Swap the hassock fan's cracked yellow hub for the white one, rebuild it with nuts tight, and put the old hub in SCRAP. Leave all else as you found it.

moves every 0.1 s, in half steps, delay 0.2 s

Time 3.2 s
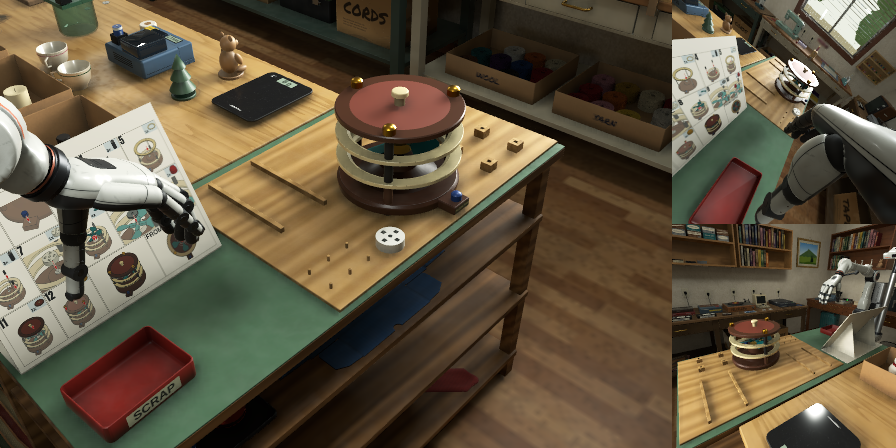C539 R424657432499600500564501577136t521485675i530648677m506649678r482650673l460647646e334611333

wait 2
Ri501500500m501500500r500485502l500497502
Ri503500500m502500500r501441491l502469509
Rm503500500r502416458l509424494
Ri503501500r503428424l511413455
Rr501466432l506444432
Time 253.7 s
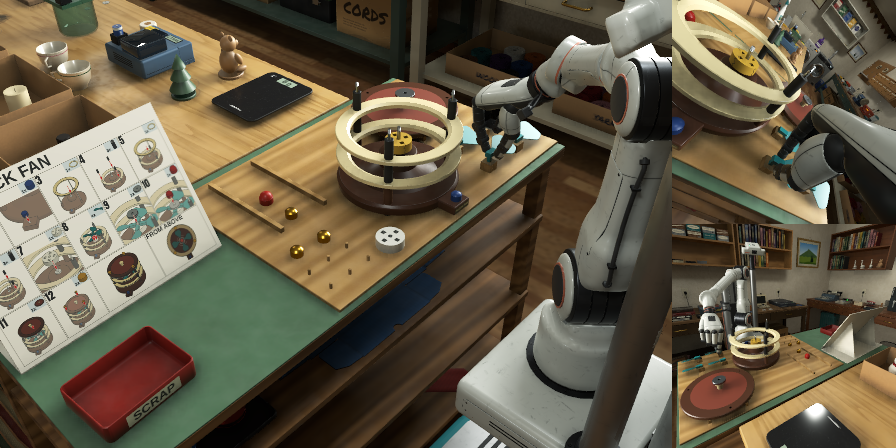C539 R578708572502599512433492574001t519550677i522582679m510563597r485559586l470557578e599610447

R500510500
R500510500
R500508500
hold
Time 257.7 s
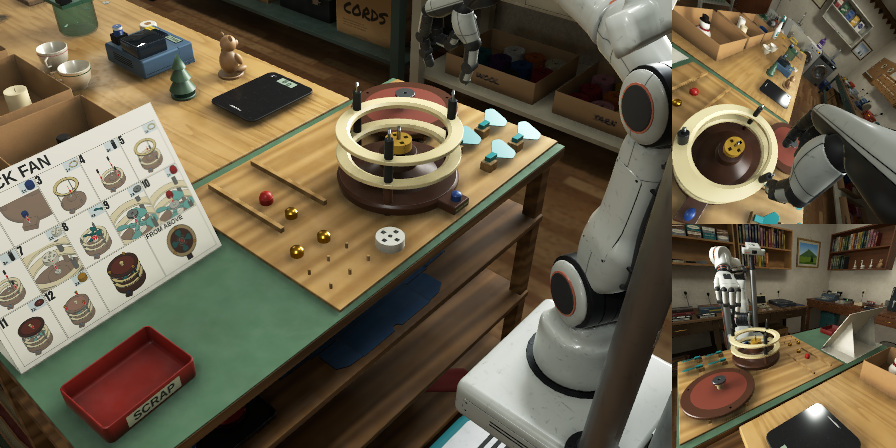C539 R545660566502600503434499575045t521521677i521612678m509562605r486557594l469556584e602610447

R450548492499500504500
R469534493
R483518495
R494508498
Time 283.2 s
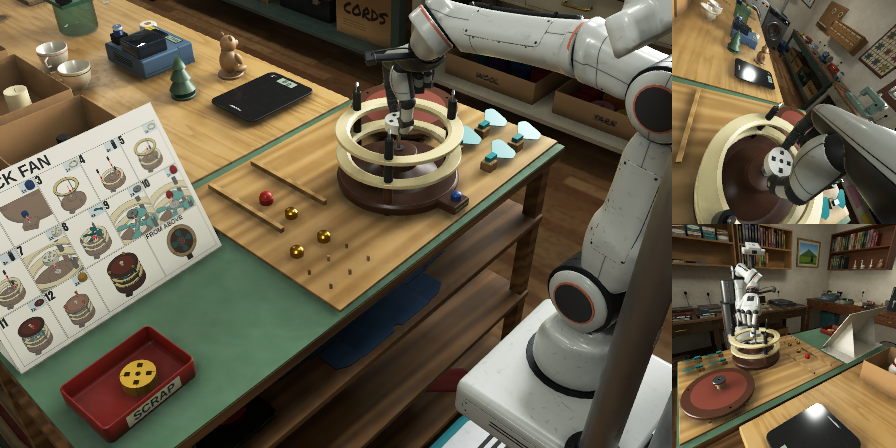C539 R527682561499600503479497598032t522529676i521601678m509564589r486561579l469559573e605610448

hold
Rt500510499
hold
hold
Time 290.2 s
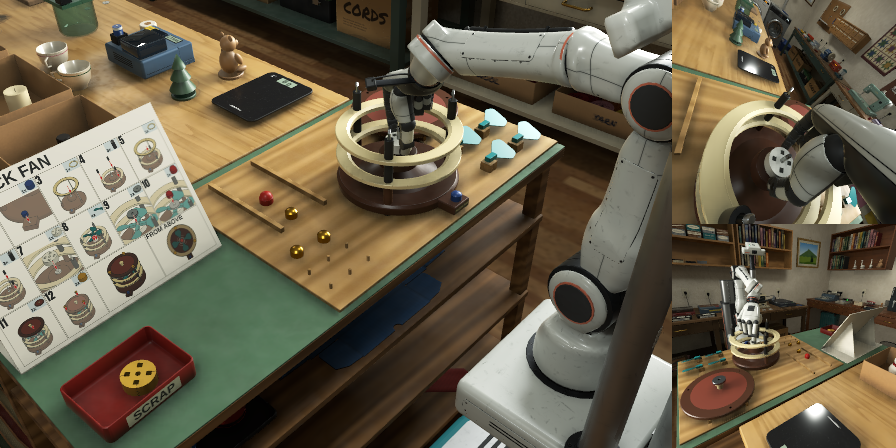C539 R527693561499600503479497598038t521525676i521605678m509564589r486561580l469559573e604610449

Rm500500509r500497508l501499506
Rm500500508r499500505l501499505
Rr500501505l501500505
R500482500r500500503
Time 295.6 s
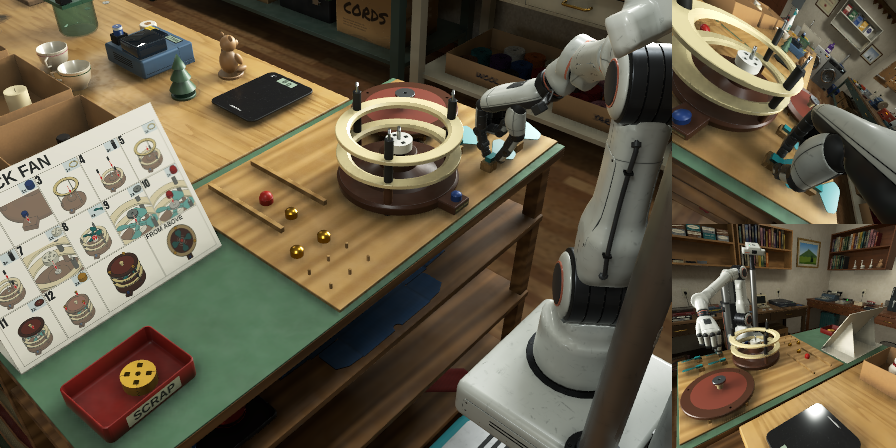C539 R579711572495600504427493568000t521551676i525582679m508562597r486557586l470557577e599610456

R502480501m500501496l500501497
R502474501m500501497r499502498
R501466498
R499452498
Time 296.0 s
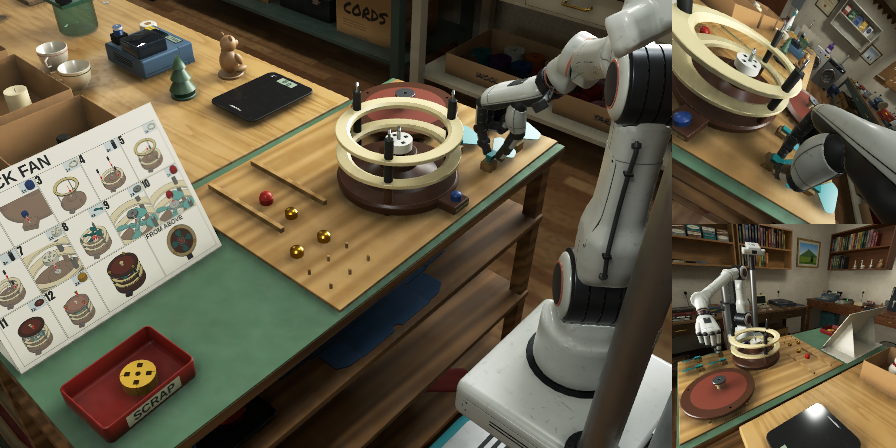C539 R580708572495600505427493568000t521551676i523582678m509563592r486558582l470558574e599610454

R492438498500512500500t501506498r500502499
R483432493500530500500
R479426492501542498500
R478430489501544498500
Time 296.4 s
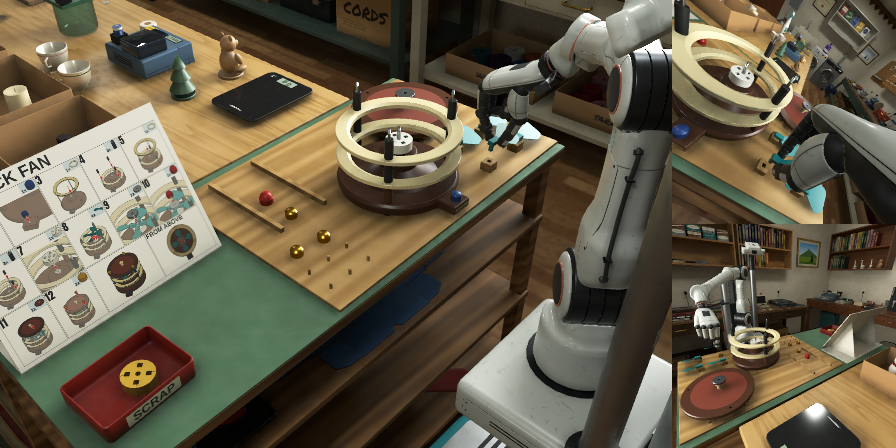C539 R578697572495600505432493573001t520550676i523582678m509563591r486560581l469559573e598610446

R478432491501542498500
R478434491502540499500
R478438491502540499500
R476446491501540498500
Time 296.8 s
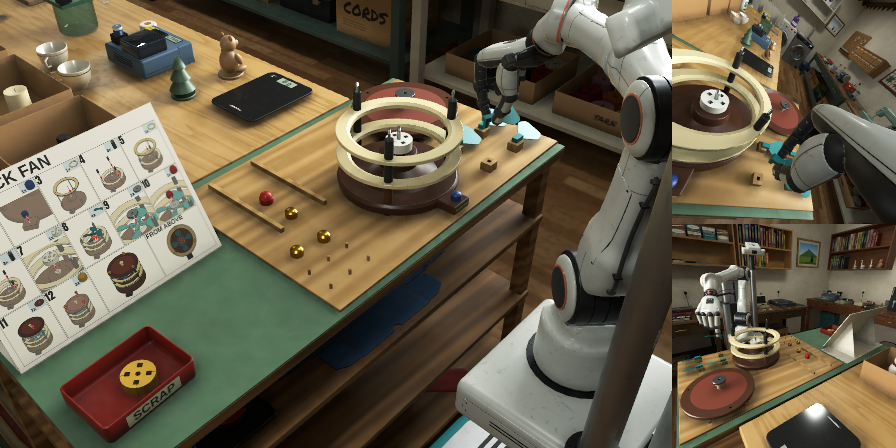C539 R574682570498600506459494591001t520550676i523582678m509563591r486561581l469559573e601613434

R474450490501538498500t500506498
R468450489501540498500
R460452486499546498500
R453456484499548498500
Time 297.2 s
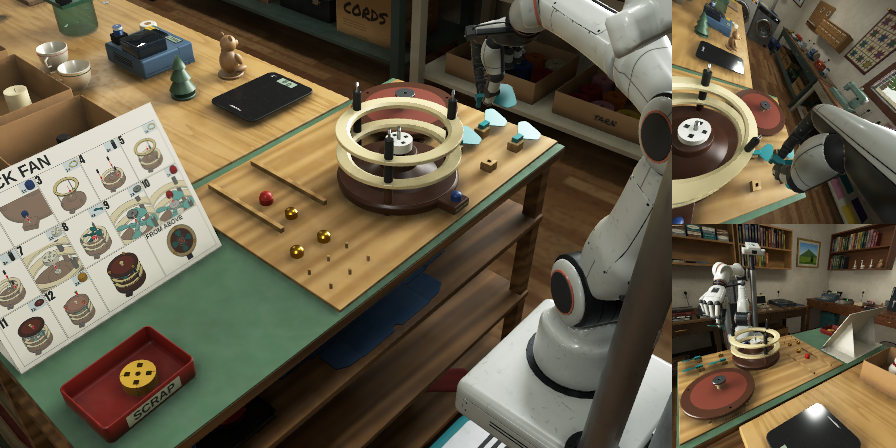C539 R569670568501600507488493599001t520551676i523582678m509563591r486561581l469559573e607613432

R438470478499550498500
R422486473496554499500
R413508471496558499500
R411532470497560497500
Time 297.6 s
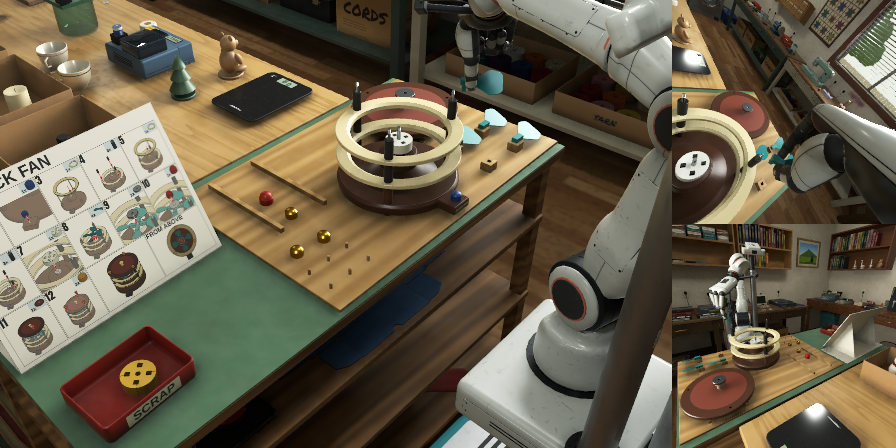C539 R557661564504600507526492596000t519551676i523581678m509563591r486561581l469559573e608611444

R419554470495560496500
R430566476492562498500
R445566480492558498500
R457562483494548500500
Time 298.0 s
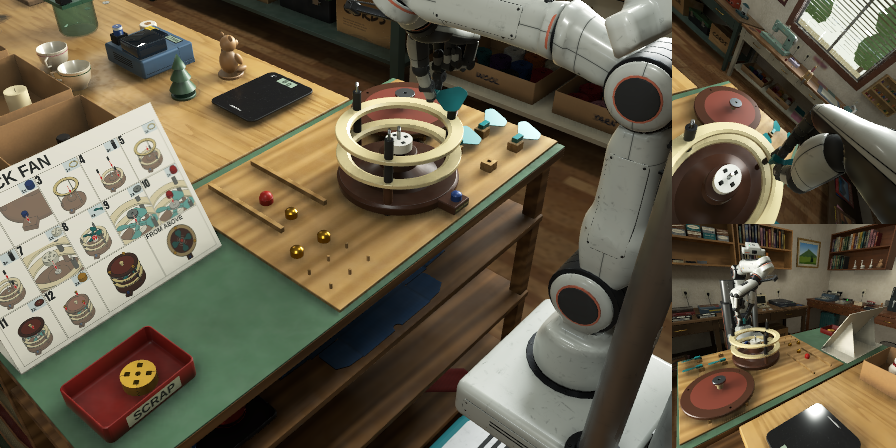C539 R539668557508600505566491574000t519551676i523581678m509563591r486561581l469559573e592610461

R472548488494534500500
R486532492494520500500
R493518496496510501500
hold
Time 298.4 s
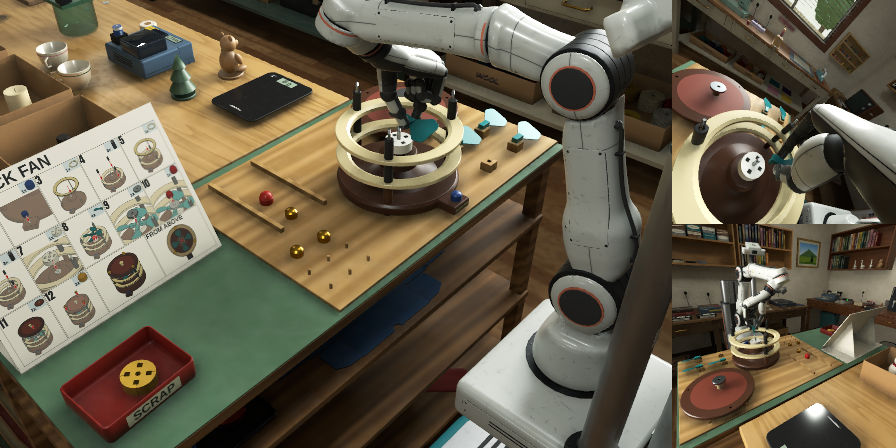C539 R531679554509600500587492549000t519551676i523581678m509563591r486561581l469559573e580613470

R502502499
R502502499498500499500
hold
hold
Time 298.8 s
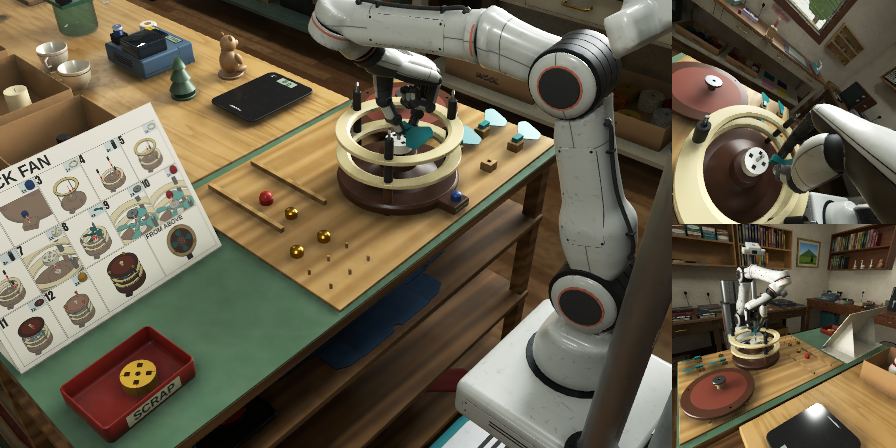C539 R530681554509600499588493547000t519551676i523581678m509563591r486561581l469559573e579614471

hold
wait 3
R499506504500504506500
R495514509499508510500
R500516508
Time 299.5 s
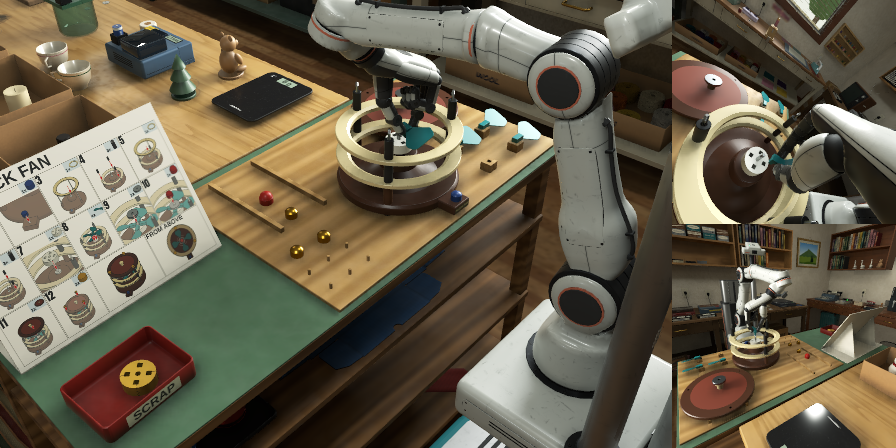C539 R530681554508600498588493546000t519551676i523581678m509563591r486561581l469559573e579614471

R504512501499502502500
R505508497
R505506497
R504506499
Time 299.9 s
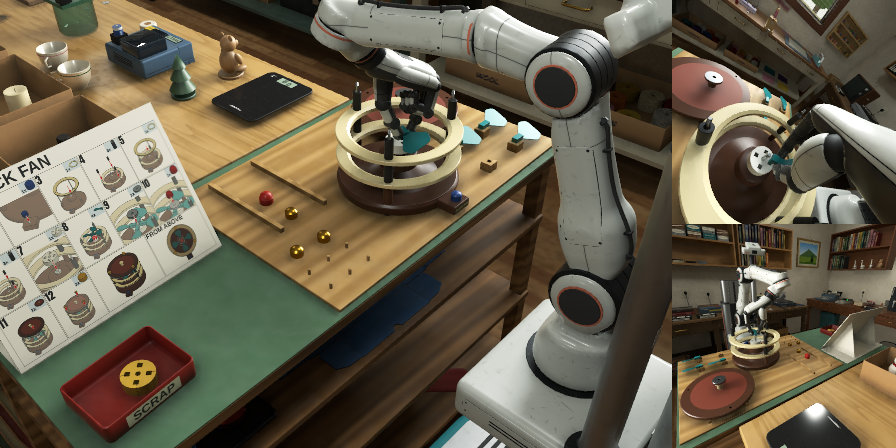C539 R530685555504600497590497543000t519551676i523581678m509563591r486561581l469559573e579614472

R506504500
R504504499
R502504499
hold
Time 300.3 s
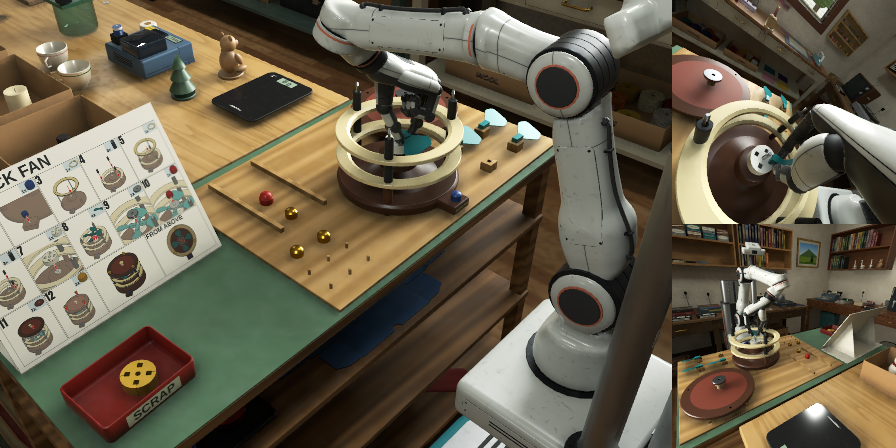C539 R530686555504600497590497543000t519551676i523581678m509563591r486561581l469559573e579614472

hold
hold
R501500498
R501504498
R502508501
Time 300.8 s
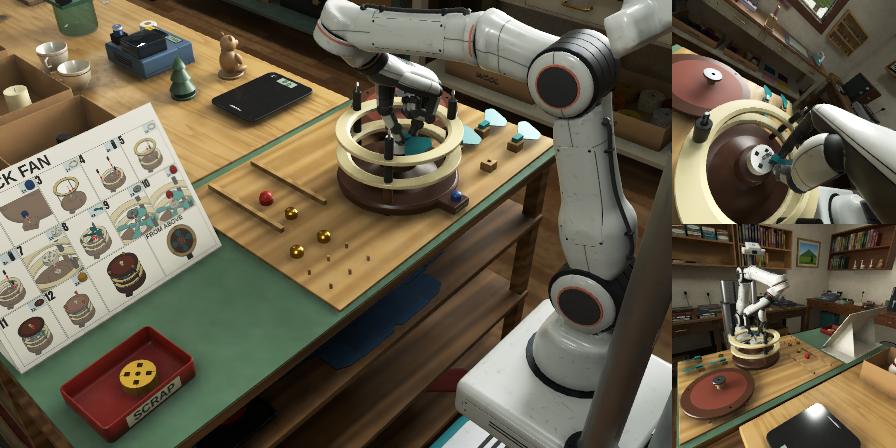C539 R530687555504600497590497543000t519551676i523581678m509563591r486561581l469559573e579614472

R502510501
R502508501
R501506498
R502506499
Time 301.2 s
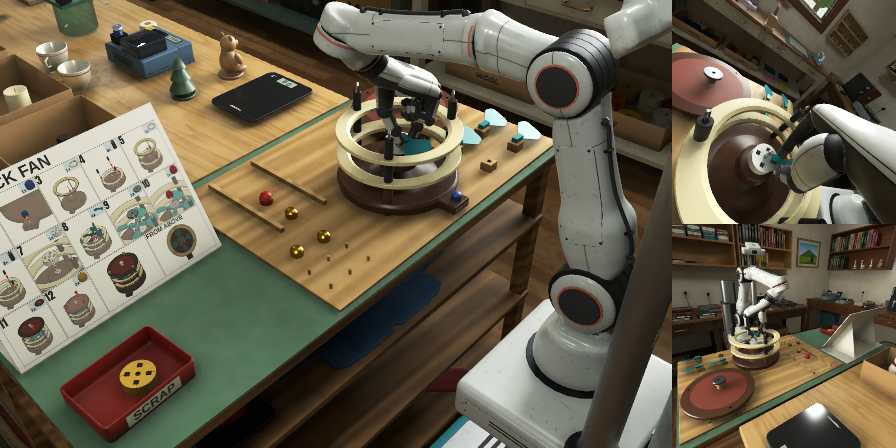C539 R530689555504600497590497543000t519551676i523581678m509563591r486561581l469559573e579614472

hold
hold
hold
Rt500505499i500495499
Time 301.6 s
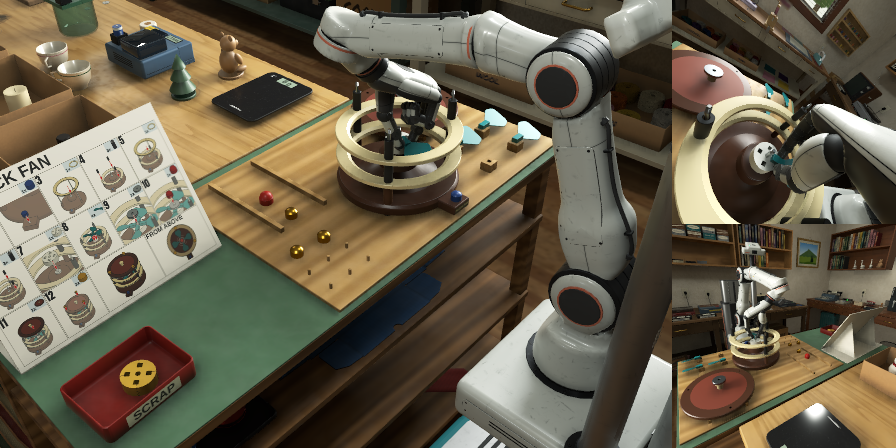C539 R530690555504600497590497543000t519550676i523581677m509563591r486561581l469559573e579614472

Rt500502500i500498500
R500498500t500499500i500501500
Rt500499500
Rt500498500i500502500
R502498499t501498500i500503500
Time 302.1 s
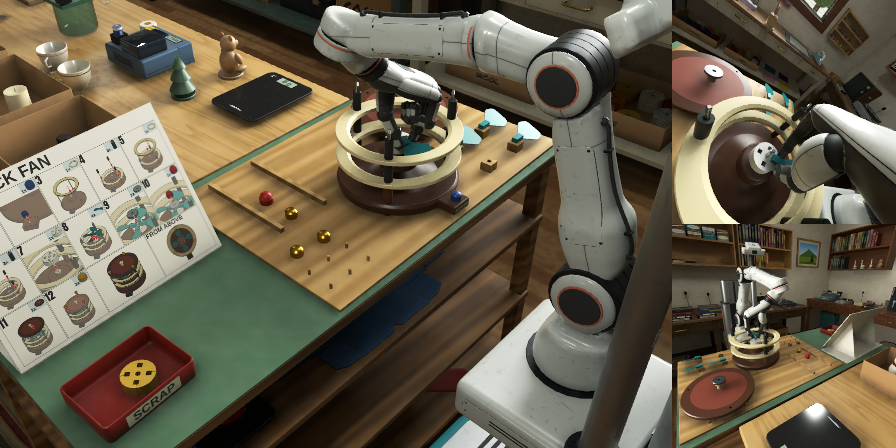C539 R530690555504600497590497543002t519549676i523582678m509563591r486561581l469559573e579614472

Rt501497500i500504500
Rt500498500i499503500
Rt501498500i499503500m500499506r500497504l500498505
Rm500500506r500497505l500498504
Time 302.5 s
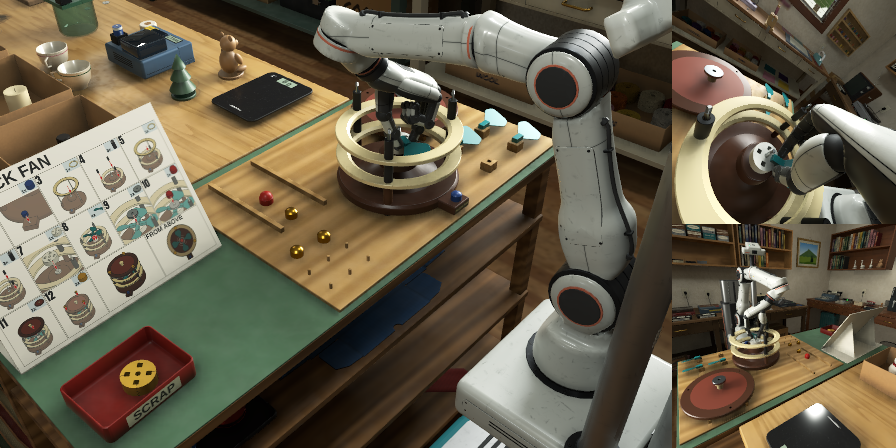C539 R530690555504600497590497543006t519546676i523585678m509563591r486561581l469559573e579614472

Rt502499500m500499505r500496506l501496506
Ri499501500m500497506r500499507l501499506
R502494501m500498506r500500506
R502472501m500499505r500501505l500501504
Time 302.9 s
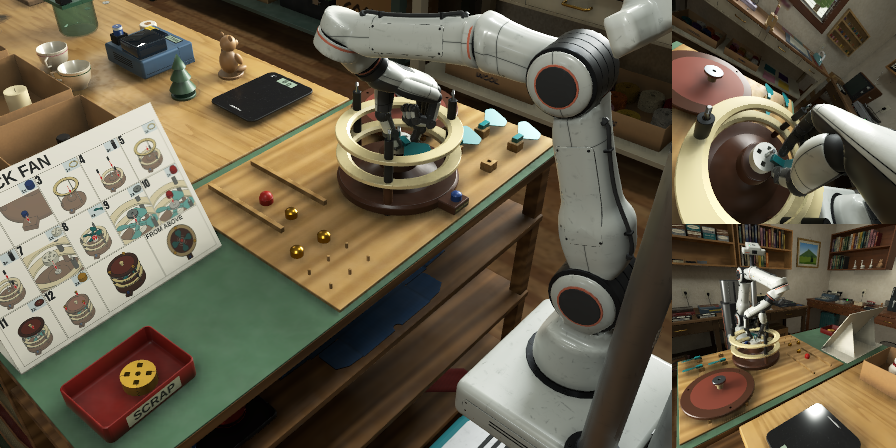C539 R530690555504600497590497543009t521545676i522588678m509562596r486557586l469555578e579614472

R502444499500496500500t500499500m500500503r500500503
R504420501500478500500m500501503r500500502l501500502
R507414512502458501500
R519434537502444501500r500500501
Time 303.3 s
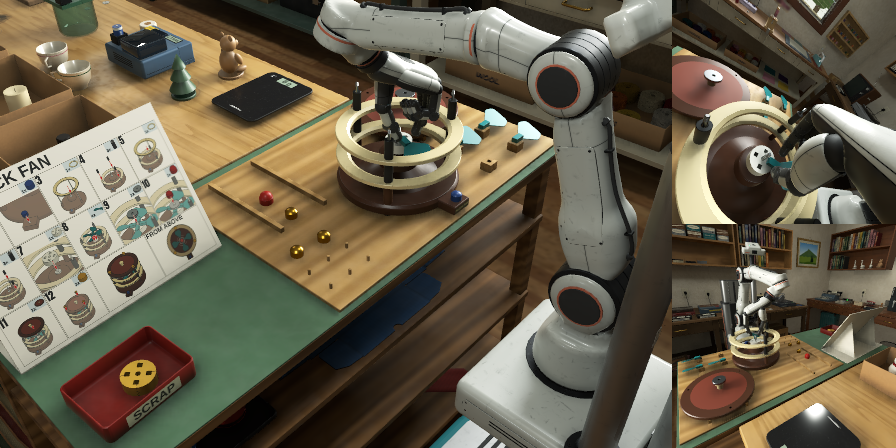C539 R530681555504600498589497546008t521545676i522589678m509560602r486557593l469556583e581613470

R530462561502436501500m499501502
R539484582504432501500
R545494590506432502500
R555498585506432502500i501500500
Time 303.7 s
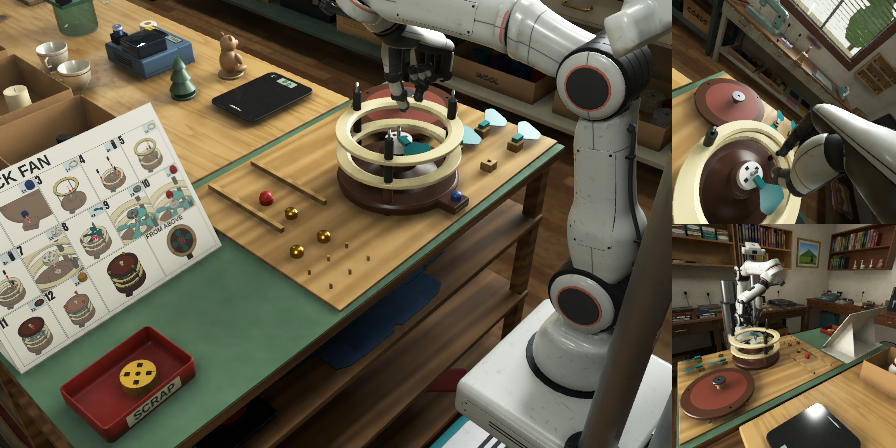C539 R535669565505600499560497580010t521544676i522589678m509561605r486557594l470556584e591611464

R564498573505434504500m499501500
R570500554507444506500
R572502538507452504500
R567506526507454504500
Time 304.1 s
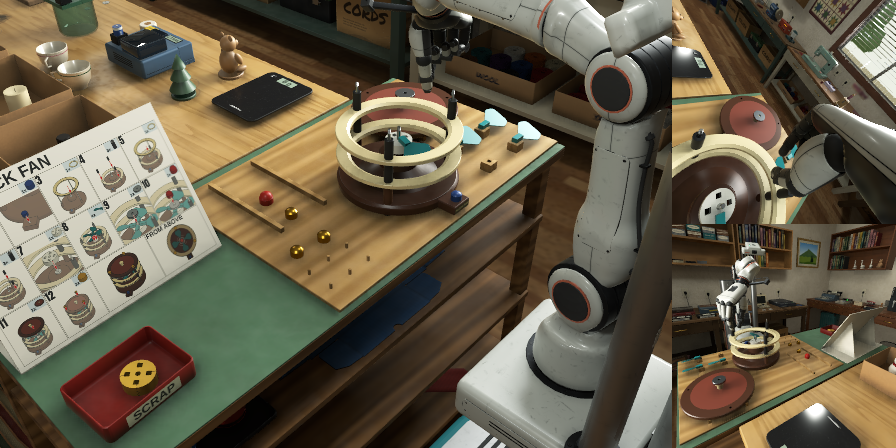C539 R546669583504600502514498599010t521544676i523589678m508562605r486557594l470556584e598610458

R557522519505456504500
R544538513503460503500
R535546508503460503500
R527550506503458503500m499500500
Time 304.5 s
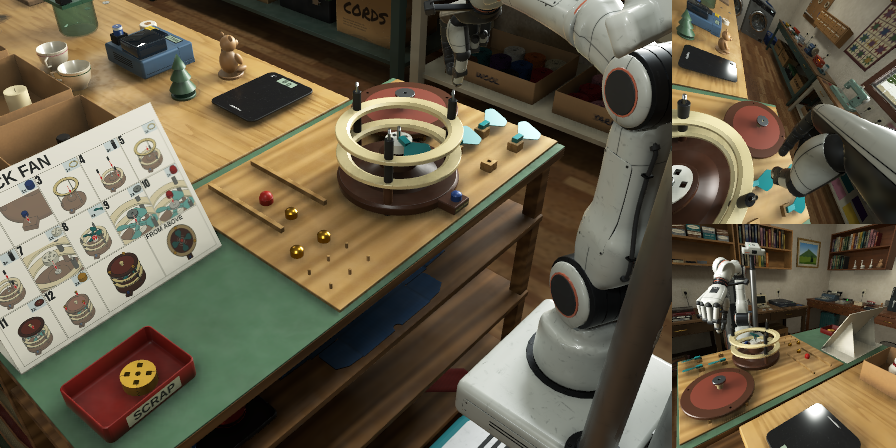C539 R559673588501600504478496598010t521544676i523589678m508562605r486557594l470556584e599610454

R520554504501458502500i501500500
R513558504499458502500
R508560502501458504500m499500500
R504560501501462504500i501500500m499500500
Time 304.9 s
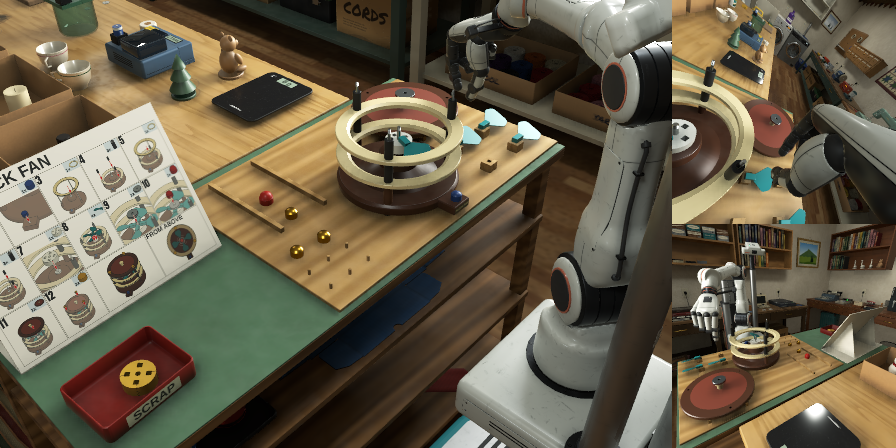C539 R564683589498600506448494585010t521544676i524589678m507562605r486557594l470556584e599610459

R504546501499472502500m499500500
R502528501499484502500i501500500m499500500
R501510498499494502500i499500500m499500500
R501504498i499500500
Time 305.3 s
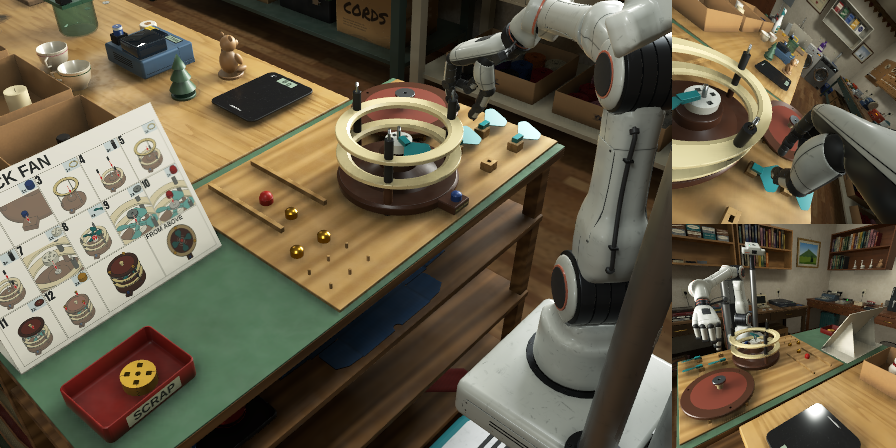C539 R565694590495600505428493569010t521544676i525589678m506562605r486557594l470556584e599611466

Rm499500500
Ri501500500
R501500498m498500500
R498510493500498500500
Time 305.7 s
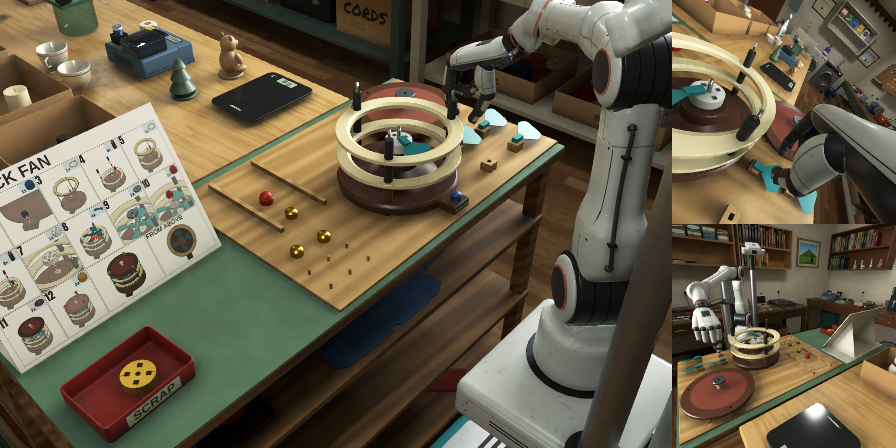C539 R565695590495600505427493568010t521544676i525588678m505562605r486557594l470556584e599611467

R493524490500496500500
R491536489500496500500i500501500m499500500
R492542491i501501500m498499500
R495542494500498500500
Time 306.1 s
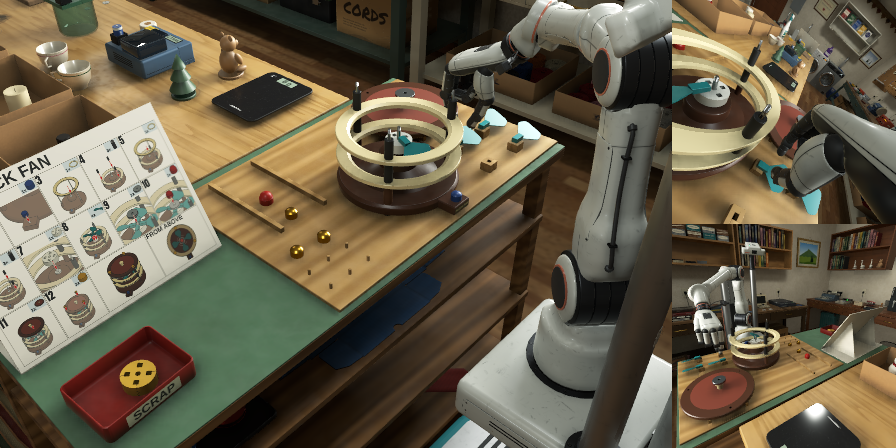C539 R564700588495600505426493567009t521544676i527587678m504562606r486557594l470556584e599611467

R499536498i501502500m498499500
R501530498m498500500
R501524498i501502500m498500500
R501516498m498500500
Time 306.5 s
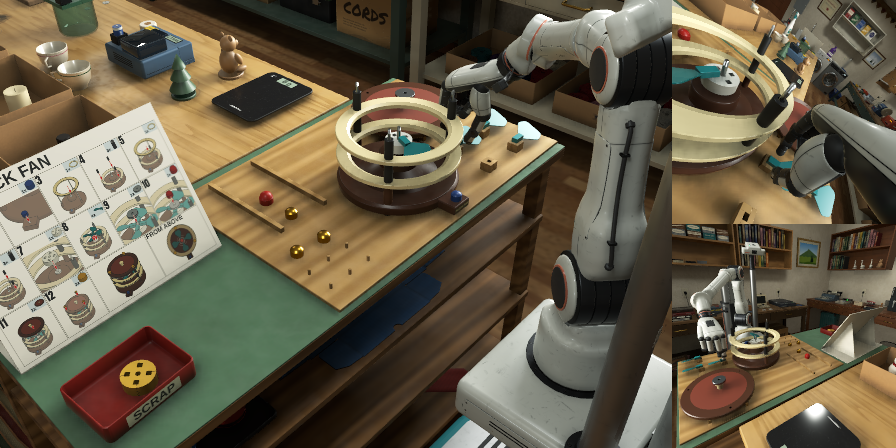C539 R563709588495600505425493566009t521544676i529587678m503562606r486557594l470556584e598611470

R500508500i501501501m498500500
hold
hold
R501498498t500501501i499502500
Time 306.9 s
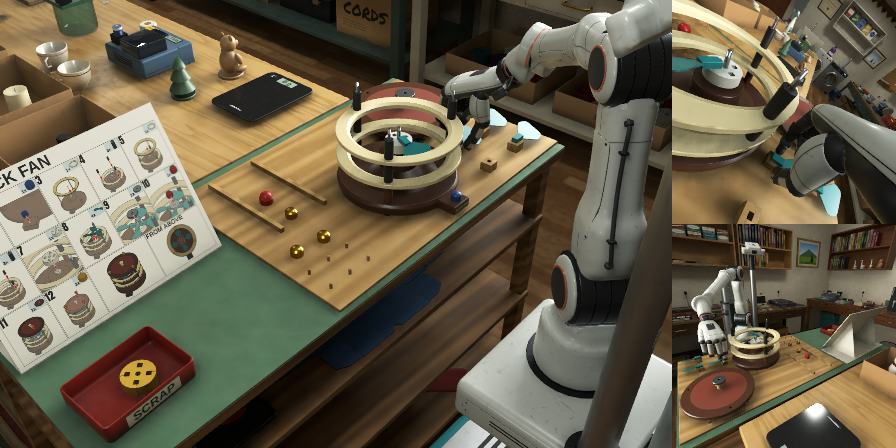C539 R563711588495600505425493566009t521544676i531588678m501562606r486558594l470556585e598611471

Rt500507501i499497500
Rt500510500i500491500r499500500
Rt501503499i500497499m500500499r499500499
Rt501504498i499495498m502500496r500500496l500500497
Rt501503498i497498498m503499495l501500496
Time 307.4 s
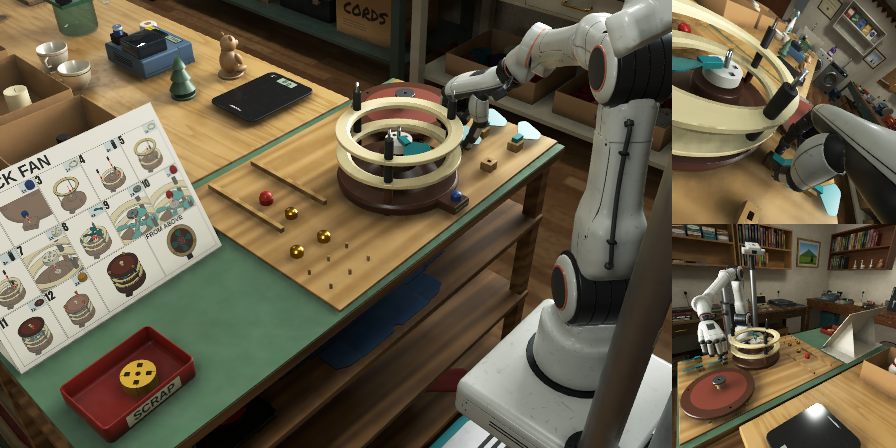C539 R563711588495600505425493566003t521549677i531584679m501562606r485558594l470556585e598611470

Rt500506499i496495499m503499495r500500496
Rm503499495r500500496l501501496
Rt501506499i498495499m502500495r500500496
Ri498495498m502500496r500501496l501501497
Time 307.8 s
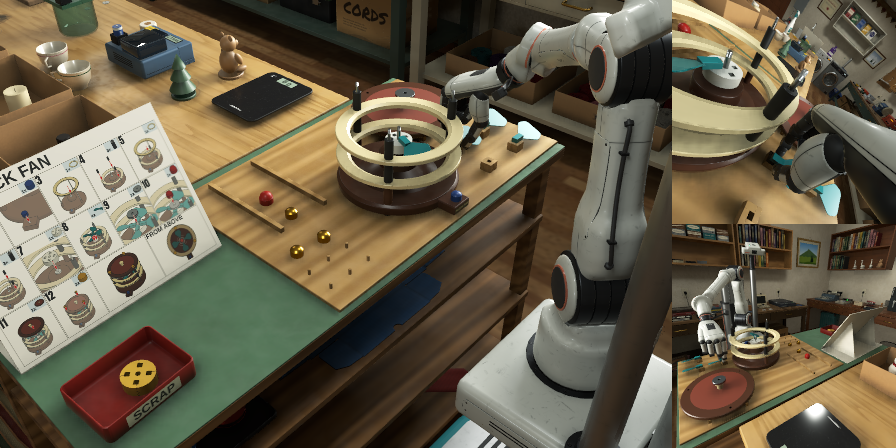C539 R563711588495600505425493566000t521550676i527583678m505561600r486557589l470556580e598611470

Rm502500496r500501496l500501497
Rm502500496r500501496l500501497
R500492500i499495499m501501496r500501496l500501497
R500482500t500505499l500501497
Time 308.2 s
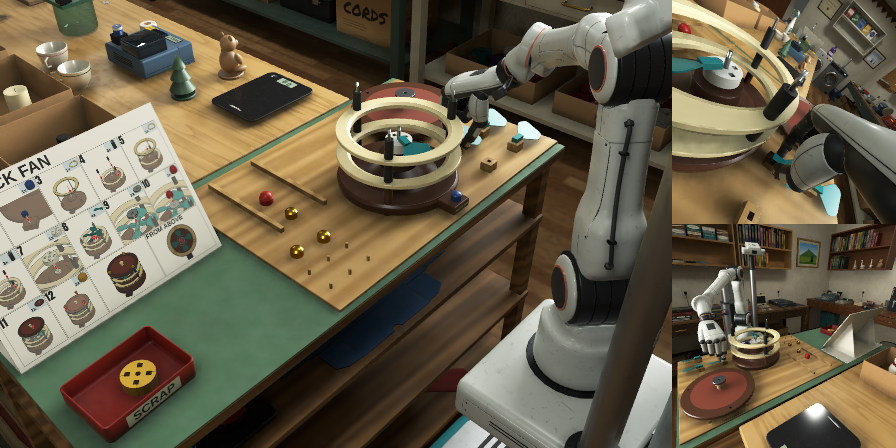C539 R563711588495600505425493566000t521551676i525583677m508561594r486558584l470558576e598611470

R501474498m500502498r499502498
R502470499t500506498i500494498m501502498
R500456500
R500436500500502500500
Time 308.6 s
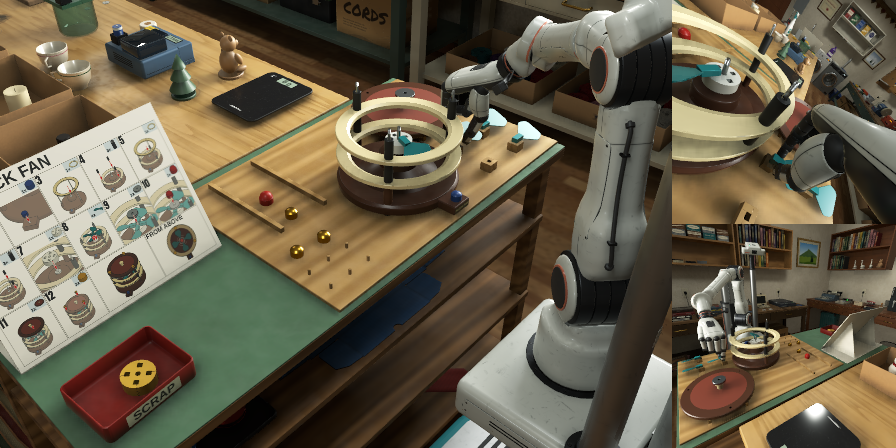C539 R563706588495600505425493566000t520551676i524582678m508563591r486560581l469559573e599611469

R501412498500506500500
R499394498500512500500
R490384497501516498500
R478386498501516496500
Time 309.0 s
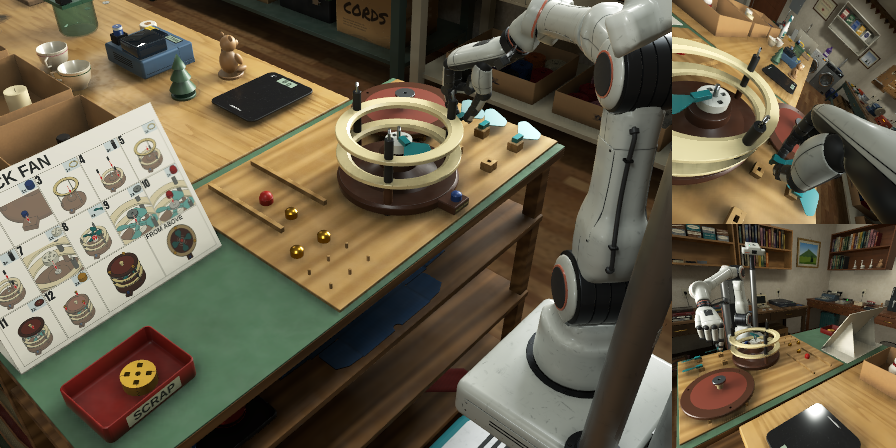C539 R563688588495600506429492570001t520551676i524582677m509564590r485560581l469559573e599610463

R445414495501516498500
R414448490501516498500t500506499r500501499
R404478466502514499500
R410494436502514499500
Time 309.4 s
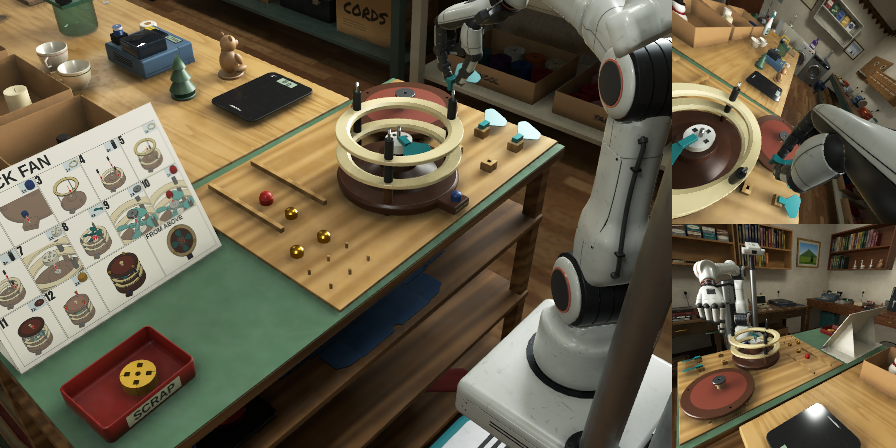C539 R552670587498600506438494578001t519551676i524582677m509564590r485560581l469559573e598610459

R432506412502516499500
R447518401502516499500
R468536424502512501500
R483550458500510500500
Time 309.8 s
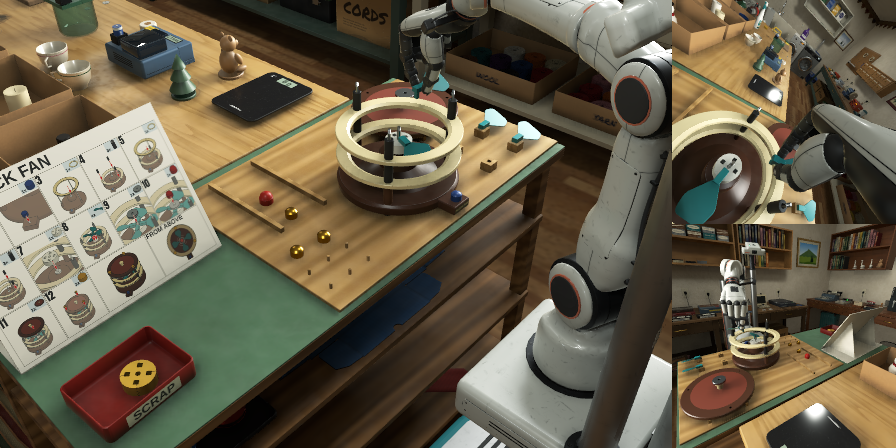C539 R536671570501600508448493585000t518551676i524582677m509564590r486560580l469559573e604611446

R492544483
R498528493498502501500
R501512498
R502504501500502500500
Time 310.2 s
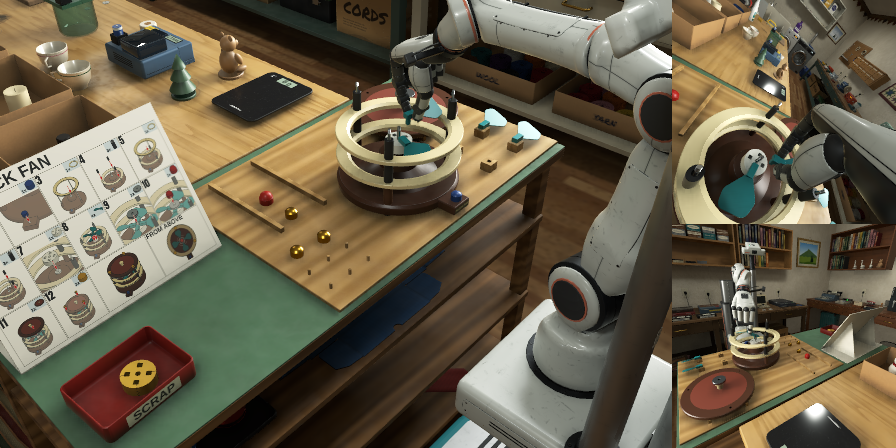C539 R533680564501600509452493587000t518551676i524582677m509564590r486560580l469559573e606611443

hold
R500500500
hold
hold
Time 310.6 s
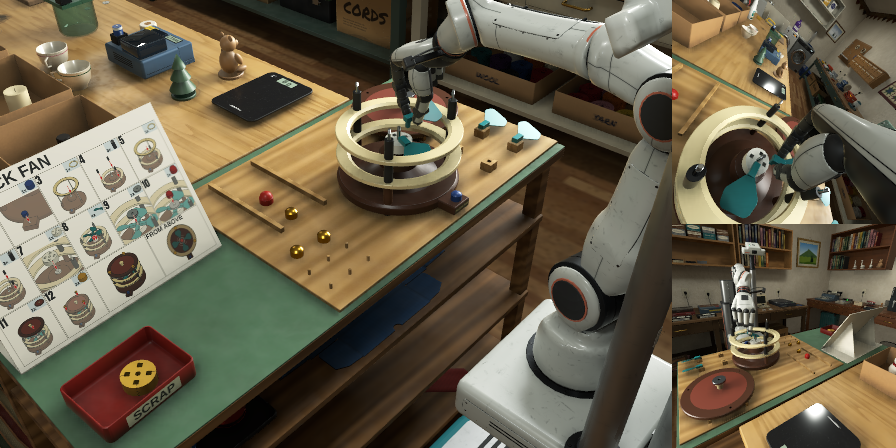C539 R533680564501600509453493588000t518551676i524582677m509564590r486560580l469559573e606611443

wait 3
R497510497496512499500
R493520494492522498500
R495522496495518496500
R498514499
R501508502
